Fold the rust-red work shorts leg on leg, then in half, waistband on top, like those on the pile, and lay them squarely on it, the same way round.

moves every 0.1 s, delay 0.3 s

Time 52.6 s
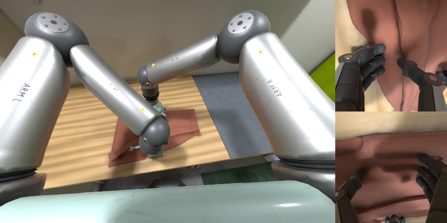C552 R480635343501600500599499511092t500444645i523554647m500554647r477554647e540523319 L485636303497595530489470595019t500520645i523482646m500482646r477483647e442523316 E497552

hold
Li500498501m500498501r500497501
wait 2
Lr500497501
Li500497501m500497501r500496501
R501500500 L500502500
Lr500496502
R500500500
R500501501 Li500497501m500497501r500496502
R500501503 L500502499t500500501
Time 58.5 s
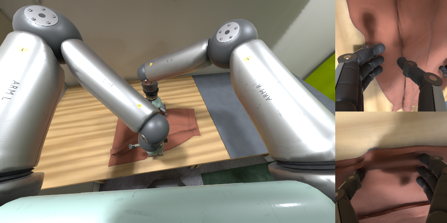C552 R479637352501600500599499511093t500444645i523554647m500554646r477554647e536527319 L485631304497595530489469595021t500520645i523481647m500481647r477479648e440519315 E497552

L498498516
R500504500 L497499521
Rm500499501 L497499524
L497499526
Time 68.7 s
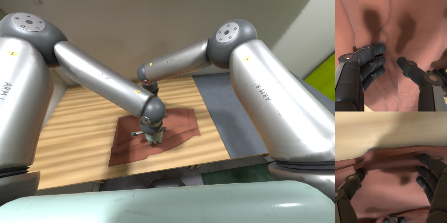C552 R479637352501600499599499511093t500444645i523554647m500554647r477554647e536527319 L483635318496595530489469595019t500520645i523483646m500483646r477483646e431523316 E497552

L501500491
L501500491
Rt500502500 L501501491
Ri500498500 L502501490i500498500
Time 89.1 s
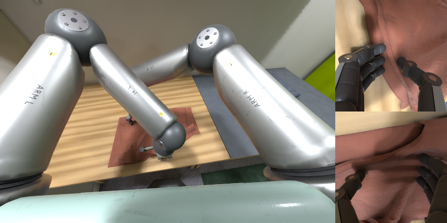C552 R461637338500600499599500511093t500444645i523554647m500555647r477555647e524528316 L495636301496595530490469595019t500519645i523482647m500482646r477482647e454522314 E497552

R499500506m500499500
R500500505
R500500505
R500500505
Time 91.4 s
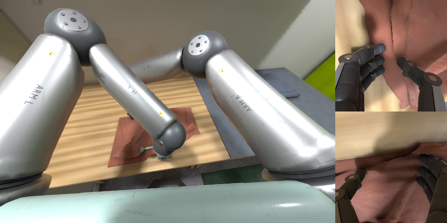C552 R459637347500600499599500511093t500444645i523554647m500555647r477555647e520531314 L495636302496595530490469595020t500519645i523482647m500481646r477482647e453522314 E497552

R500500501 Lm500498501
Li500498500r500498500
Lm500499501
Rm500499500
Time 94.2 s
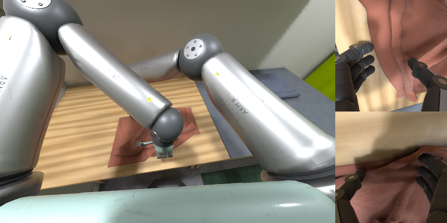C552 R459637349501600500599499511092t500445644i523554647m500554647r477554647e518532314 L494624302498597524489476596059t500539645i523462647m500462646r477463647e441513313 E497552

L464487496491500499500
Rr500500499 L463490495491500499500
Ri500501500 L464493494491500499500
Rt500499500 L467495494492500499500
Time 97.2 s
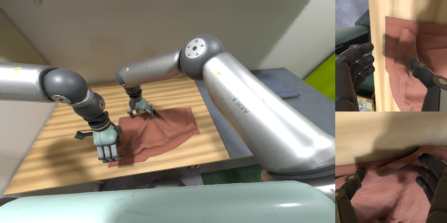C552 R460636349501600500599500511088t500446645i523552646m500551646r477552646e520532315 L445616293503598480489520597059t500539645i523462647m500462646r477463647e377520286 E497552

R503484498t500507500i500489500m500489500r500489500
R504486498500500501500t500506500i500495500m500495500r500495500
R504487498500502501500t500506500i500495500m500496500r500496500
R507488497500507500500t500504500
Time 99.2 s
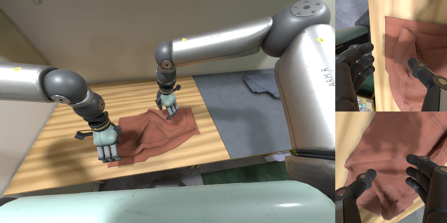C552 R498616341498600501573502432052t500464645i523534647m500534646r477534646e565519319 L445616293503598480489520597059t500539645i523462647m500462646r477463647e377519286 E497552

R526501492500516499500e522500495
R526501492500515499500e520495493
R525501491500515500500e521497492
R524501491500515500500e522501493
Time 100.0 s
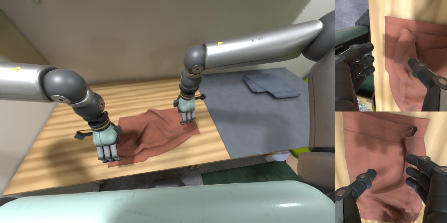C552 R520617334499600502533502406052t500464645i523534647m500534646r477534646e586520314 L445616293503598480489520597059t500539645i523462647m500462646r477463647e376519286 E497552

R518502493500511500500
R511501495500506499500
hold
R500499499500500500500
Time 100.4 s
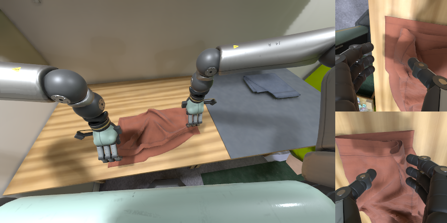C552 R530618331499600502513502401052t500464645i523534647m500534646r477534646e597522310 L445616293503598480489520597059t500539645i523462647m500462646r477463647e376519286 E497552

hold
R500500499
R501501499 L500501500
R501503498 L499504502501500501500
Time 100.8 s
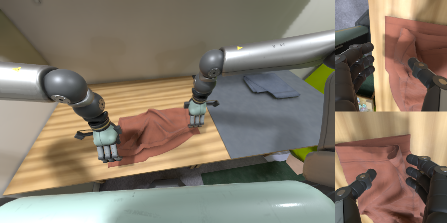C552 R531619331500600502512502401052t500464645i523534647m500534646r477534646e598522309 L445616293503598480489520597059t500539645i523462647m500462646r477463647e377519286 E497552

R501505497 L499507504502500501500
R501506497 L499508504502500500500
R502506497499501500500 L498508504503500500500
R502507496 L498509504503500500500
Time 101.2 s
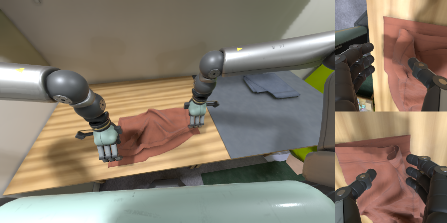C552 R531620330500600501512501401052t500464645i523534647m500534646r477534646e598523310 L444618294502598482488519598059t500539645i523462647m500462646r477463647e377520287 E497552

R501508497 L499511504503501501500
R501509497 L499511504504501501500
R501510498 L500511502504500500500
R501510498 L500511500503500500500
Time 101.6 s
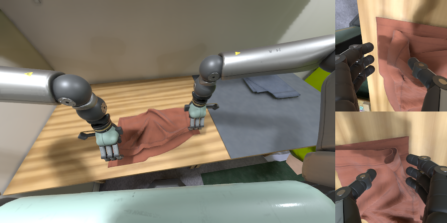C552 R531623329500600500511501401052t500464645i523534647m500534646r477534646e598525310 L443622296501599485489515598059t500539645i523462647m500462646r477463647e377522288 E497552

R500509499e498502502 L500511499502500501500
R500508499 L500510498502500501500
R500507499500500500500 L500508499502500500500
R501507499 L500508499502500500500
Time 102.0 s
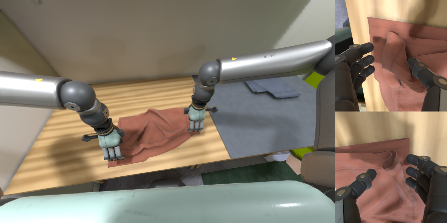C552 R532628329500600500511500401052t500464645i523534647m500534646r477534646e598527311 L443627297501599490489510599059t500539645i523462647m500462646r477463647e377525290 E497552

R501506499 L500506499
R500504499 L501504499501500500500
R500502499 L501502499
hold
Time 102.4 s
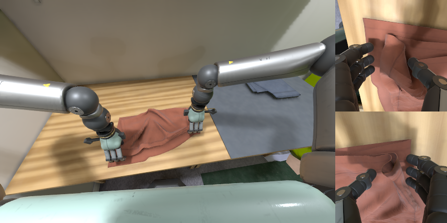C552 R532631329500600500511500401052t500464645i523534647m500534646r477534646e597529312 L443631297500600492489508599059t500539645i523462647m500462646r477463647e378527291 E497552

hold
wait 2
Rt500502500i500498499m500499500r500499500 L501501499t500498500i500502500m500502500r500502500
R500499498t500505500i500494499m500495500r500495500 L502502499t500495500i500505500m500505500r500505500
R499499498i500495500 L503502500501500500500
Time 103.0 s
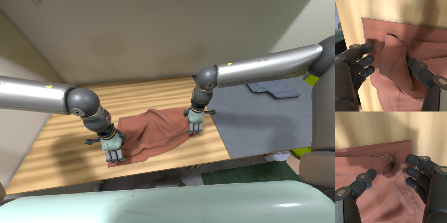C552 R532632329500600500511500401052t500464645i523534647m500534646r477534646e597529312 L443631297501600492489508599059t500539645i523462647m500462646r477463647e378528291 E497552

Rt500505500i500495500m500495500r500496500 L503502501t500495500i500505500m500505500r500505500
Rt500505500i500495500m500495500r500496500 L503503500501500500500t500495500i500505500m500505500r500505500
R499499498t500505500i500495500m500495500r500496500 L503503500501500500500t500495500i500505500m500505500r500505500
Rt500505500i500495500m500495500r500496500 L503502499501500500500t500495500i500505500m500505500r500506500
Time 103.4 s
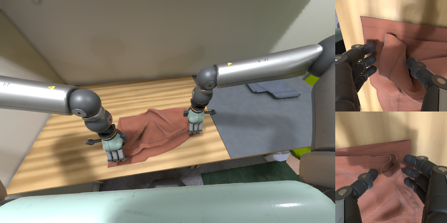C552 R531632329500600500511500401043t500469645i523529647m500529646r477530646e597529312 L444632297501600493489507599050t500535645i523467647m500467646r477467647e379528292 E497552

Rt500505500i500495500m500496500r500496500 L502501499t500495500i500505500m500505500r500506500
Rt500505500i500495500m500496500r500496500 L501501499501500500500t500495500i500505500m500505500r500506500
Rt500505500i500495500m500496500r500496500 L501500500t500495500i500505500m500505500r500506500
Rt500505500i500495500m500496500r500496500 Lt500495500i500505500m500505500r500506500
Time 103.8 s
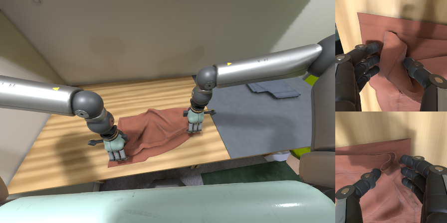C552 R531632328500600500511500401032t500474645i523523646m500524646r477525646e596529312 L445634297501600494489506599039t500530645i523473647m500473647r477474647e380529294 E497552

R500500499t500505500i500495500m500496500r500496500 Lt500495500i500505500m500505500r500506500
Rt500505500i500495500m500496500r500496500 Lt500495500i500505500m500505500r500506500
Rt500505500i500495500m500496500r500496500 Lt500495500i500505500m500505500r500506500
Rt500505500i500495500m500496500r500496500 Lt500495500i500506500m500505500r500506500
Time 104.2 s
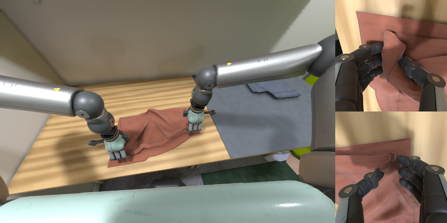C552 R531632328500600500511500401022t500480645i523517646m500519646r477520646e596529312 L445634298501600495489505599028t500524645i523478647m500479647r477481647e380529294 E497552

Rt500505500i500495500m500496500r500496500 Lt500495500i500506500m500505500r500506500
Rt500505500i500495500m500496500r500496500 Lt500495500i500506500m500505500r500506500
Rt500505500i500495500m500496500r500496500 Lt500495500i500506500m500505500r500506500
Rt500505500i500495500m500495500r500496500 Lt500495500i500506500m500505500r500506500
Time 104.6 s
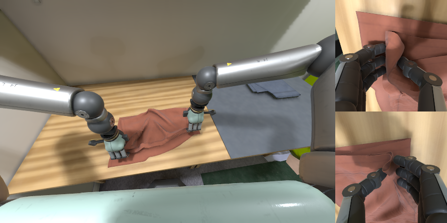C552 R531632328500600500511500401012t500485645i523512647m500515646r477516646e596529312 L445634298501600495489505599017t500519645i523485647m500484647r477488647e380529294 E497552

Rt500505500i500495500m500495500r500496500 Lt500495500i500506500m500505500r500506500
Rt500505500i500495500m500495500r500496500 Lt500495500i500506500m500505500r500506500
Rt500505500i500494500m500495500r500496500 Lt500495500i500506499m500505500r500506499
Rt500506499m500493499r500495500 Lt500495500i500506499m500505500
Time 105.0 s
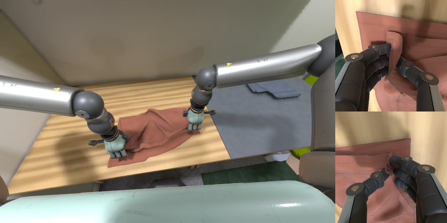C552 R531632328500600500511500401003t500490645i523506647m500510647r477511646e596529312 L445634298501600495489505599005t500513645i523492647m500490647r477494647e380529294 E497552

Rt500505499m500492499r500495500 Lt500494500i500505500m500506500
Rt500502499m500497498r500495500 Lt500493499m500507499
Rr500495500 Lt500493497i500502499m500506497r500503499
Rm500497498r500495500 Lt500484492i500507497m500512495r500507497
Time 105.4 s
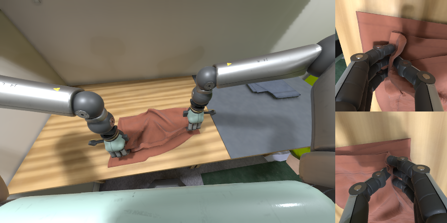C552 R531632328500600500511500401001t500491646i523502647m500510649r477507647e596529312 L445634298501600495489505599001t500511646i523498647m500492648r477499647e380529294 E497552

Rt500511495i500495498m500490497r500497498 Lt500476487i500511495m500516493r500511495
Rt500519490i500490495m500486495r500494496 Lt500475485i500511494m500519491r500510494
Rt500525485i500488493m500482492r500491494 Lt500477487i500507496m500520491r500507496
Rt500523486
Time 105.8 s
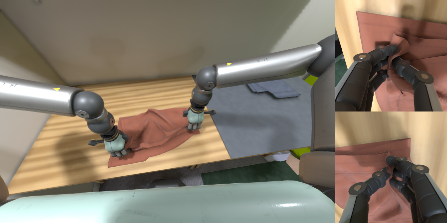C552 R531632328500600500511500401001t500492646i523500647m500510648r477502647e596529312 L445634298501600495489505599000t500507645i523504645m500490649r477505645e380529294 E497552

Ri500495497 Lt500482489r500502499
Rt500520488r500498499
hold
hold
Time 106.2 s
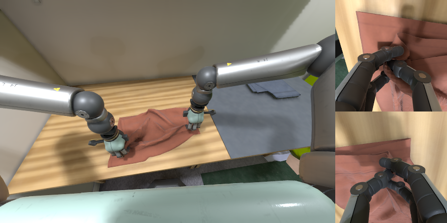C552 R531632328500600500511500401000t500497644i523489641m500513649r477495642e596529312 L445634298501600495489505599000t500501643i523511641m500487650r477510641e380529294 E497552

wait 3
R501496500 L499495500
R501493501 L499491502501500500500
R501492502501500500500 L498489504502500500500
R501491503 L498488506502500501500e501490497
R502490503501500500500 L498485507502500501500e501488496
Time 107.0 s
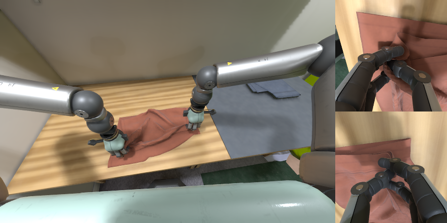C552 R531630329500600500511500401000t500498643i523489641m500514649r477495642e597529312 L445632298501600495489505599000t500501643i523511641m500487650r477510641e379528293 E497552

R502489504502500500500 L498484508502500500500e498489493
R502488505502500500500 L497482509503500500500
R501487506502500500500 L496481510
R501486507 L496480511503500501500
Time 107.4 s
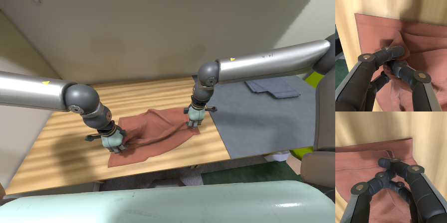C552 R532627330500600502511502401000t500498643i523489641m500514649r477495642e597526311 L444626301500600498489502599000t500501643i523511641m500487650r477510641e378524290 E497552

R501485508502500500500 L497479513503500501500
R502485509503500500500 L497477515504500501500
R502485509503500501500 L496476516505500501500
R501484510503500501500 L496475517506500501500
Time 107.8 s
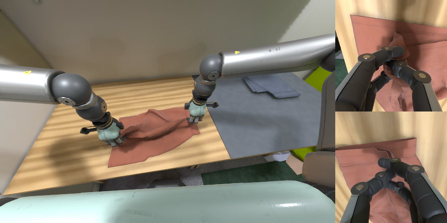C552 R532621334500600505511505401000t500498643i523489641m500514649r477495642e598523310 L442618307499600503489497599000t500501643i523511641m500487650r477510641e377519287 E497552

R501483512504500500500e497485495 L496474519506500501500e499487491
R501483513504500500500e495479494 L495473521506500500500e503480488
R501483513504500500500e496484495 L495473523507500501500e504479488
R500484514504500501500e498491496 L496474523507500501500e504485492
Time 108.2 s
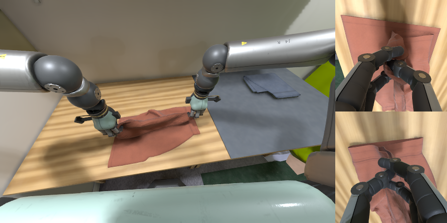C552 R533614339499600509511509401000t500498643i523489641m500514649r477495642e599519307 L441607315498599511489489599000t500501643i523511641m500487650r477510641e376514282 E497552

R501485515504500501500 L496474523506500501500e502490494
R501485514504500501500 L496475522506499501500e501491495
R500486513504500500500 L496477521507500501500e502492496
R500486513504500500500 L496478519507500501500e505487493
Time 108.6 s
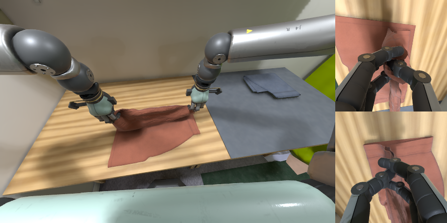C552 R533608346498599515511515402000t500498643i523489641m500514649r477495642e598513305 L439596326498598520489480597000t500501643i523511641m500487650r477510641e377507278 E497552

R500487512505500500500 L496479519507500501500e506485492
R500488512505500501500 L498480518507500501500e505490495
R500489512505500501500 L498482517507500501500e503494498
R500490512505501500500 L498483517507500501500
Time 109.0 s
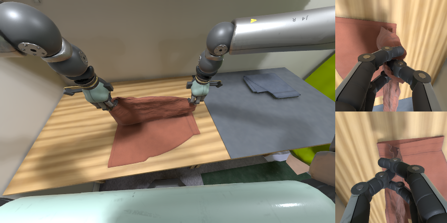C552 R533602352498598521511521403000t500498643i523489641m500514649r477495642e598511304 L437586335496596529489470595000t500501643i523511641m500487650r477510642e379502275 E497552

R499490511505501500500 L498485516506500501500
R499491509504500500500 L498486514505500500500t500484490
R500492509503500501500 L498487512505500500500
R500493508503500501500 L499488511505500501500
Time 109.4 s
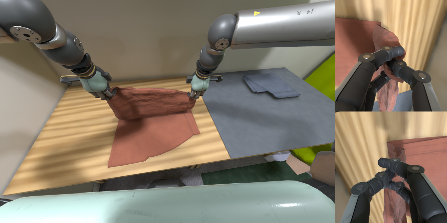C552 R532598357497596528510528405000t500498643i523489641m500514649r477495642e597510304 L436579343495592538490462592000t500501642i523511641m500487650r477509642e380500274 E497552

R500494507503500500500 L500490510505499501500
R500495506503500500500 L500491508504499500500
R500496505 L499493506503500500500
R500497502502500500500 L499495503
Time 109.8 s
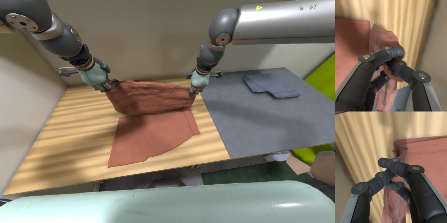C552 R532595362496595532511532406000t500498643i523489641m500514649r477495642e597509303 L436574349494589544490455589000t500501642i523511641m500487650r477509642e381499274 E497552

R500498500501500500500
L500499499
hold
hold
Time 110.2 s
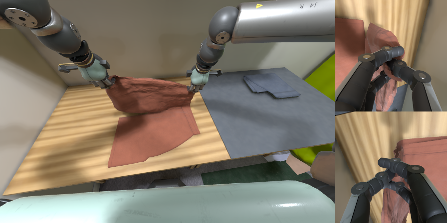C552 R532594363496594534511534407000t500498643i523489641m500514649r477495642e597509303 L435573351494588547490453588000t500501642i523511641m500487650r477509642e381499274 E497552

hold
hold
hold
hold
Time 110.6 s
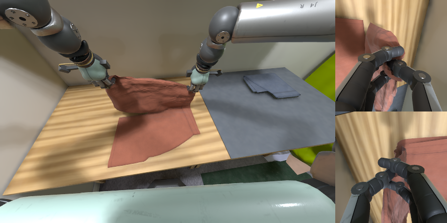C552 R532594363496594534511534407000t500498643i523489641m500514649r477495642e597509303 L435573351494588547490453588000t500501642i523511641m500487650r477509642e381499274 E497552

hold
hold
hold
hold
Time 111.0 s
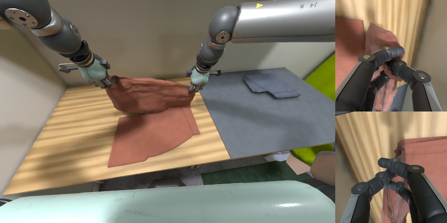C552 R532594363496594534511534407000t500498643i523489641m500514649r477495642e597509303 L435573351494588547490453588000t500501642i523511641m500487650r477509642e381499274 E497552

hold
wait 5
R500497500 L500497500
R500495501 L500495501
R500494501 L500494502
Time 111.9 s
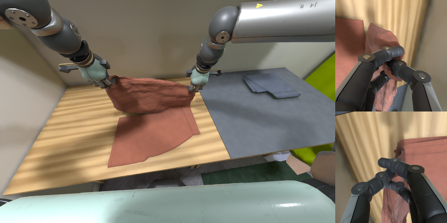C552 R532594363496594534511534407000t500498643i523489641m500514649r477495642e597509303 L435573351494588547490453588000t500501642i523511641m500487650r477509642e381499274 E497552

R500494501 L500493502
R499493502 L500493503
R499492502 L501493503
R500492502 L501493502
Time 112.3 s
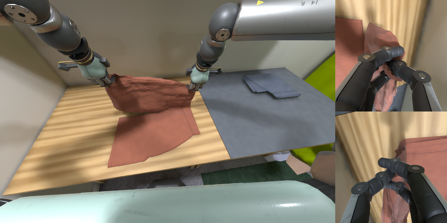C552 R531592364496594534510534407000t500498643i523489641m500514649r477495642e596508303 L435571352494588547490453588000t500501642i523511641m500487650r477509642e381498274 E497552

R500493502 L500493502
R500494501 L500493502
R500495501 L500494502
R500497500
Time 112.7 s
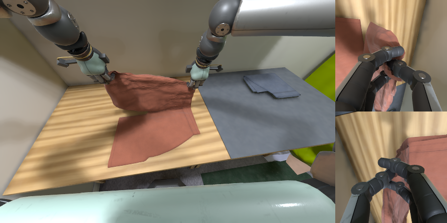C552 R531589365496594534511534407000t500498643i523489641m500514649r477495642e595507303 L435568354494588547490453588000t500501642i523511641m500487650r477509642e382497274 E497552

hold
L501499499
hold
hold
